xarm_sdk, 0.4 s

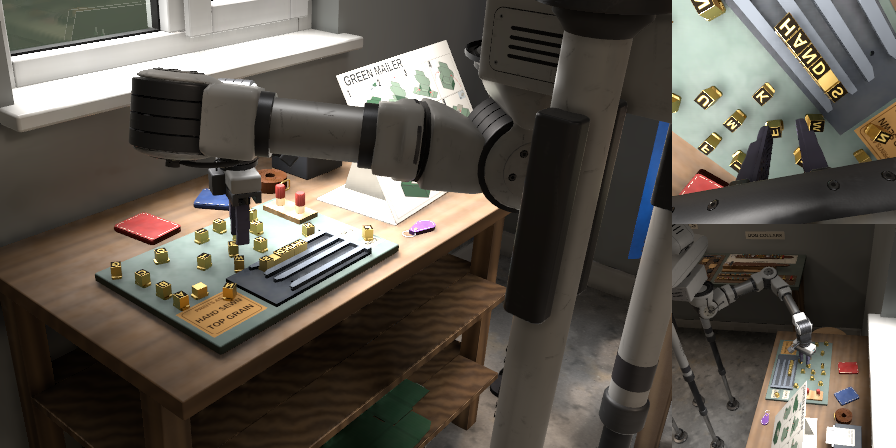R 735 -28 65, 0 0 -100, -90 44 0, 28. Base. Camera -117 678 618, 60 -67 -44, -73 -68 3
arm.set_servo_cartesian([735.0, -27.8, 65.3, 179.8, -0.1, -116.1])
arm.set_gripper_position(217)
base.move(0.0, 0.0, 0.0)

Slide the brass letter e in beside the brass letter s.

arm.set_servo_cartesian([750.5, -29.6, 65.5, 179.8, -0.1, -122.6])
base.move(-0.1, 0.1, 0.0)
